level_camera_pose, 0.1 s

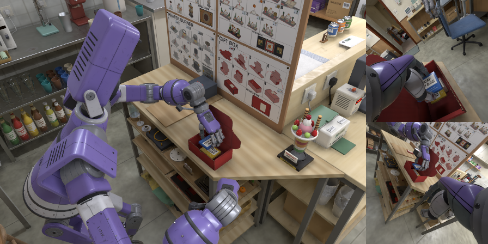R 84 813 533, 5 99 16, 26 -17 95, 25, tips 15 27 124, 24 67 126, 7 67 126, -10 40 66. L 57 868 862, 0 100 0, -64 0 77, 51, tips 15 -11 125, 21 -76 126, 4 -77 125, -13 -77 121. Base. Camera 1800, -4 66 75, 100 6 0
R521703383505599516526483595025t500500500i500500500m500500500r500500500 L514717465500600500436500577051t500500500i500500500m500500500r500500500 B500500500

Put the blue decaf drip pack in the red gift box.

Rt500500501 L515725465500600500436500577036t501481498i500511498m500505499r500502500
